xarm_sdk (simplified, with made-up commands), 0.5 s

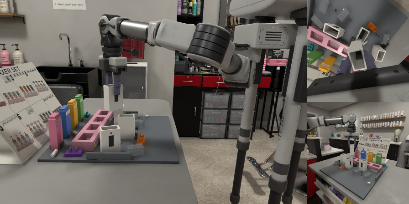R 705 43 195, -1 -1 -100, -65 76 0, 36. Base. Camera 589 871 379, -3 -96 -26, -100 3 2
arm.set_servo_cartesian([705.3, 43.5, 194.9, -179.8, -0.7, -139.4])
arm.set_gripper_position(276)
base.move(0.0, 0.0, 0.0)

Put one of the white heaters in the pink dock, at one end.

arm.set_servo_cartesian([789.1, 101.6, 130.9, -179.8, -0.4, -96.6])
arm.set_gripper_position(187)
